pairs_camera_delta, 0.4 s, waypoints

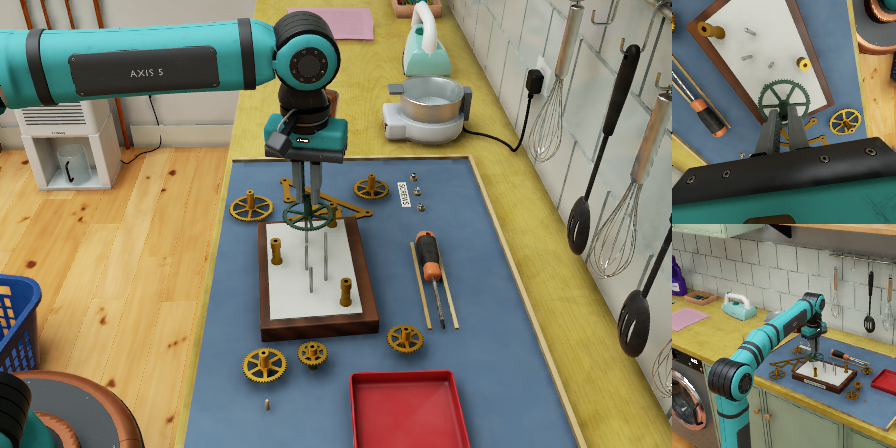R -42 -45 961, -1 79 61, -99 -10 12, 12. Camera 694, 1 -80 -61

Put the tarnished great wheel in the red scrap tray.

position x=+64 y=+82 z=-115 rotation rx=+0.0 ry=-11.9 rz=-9.4 grip=-2
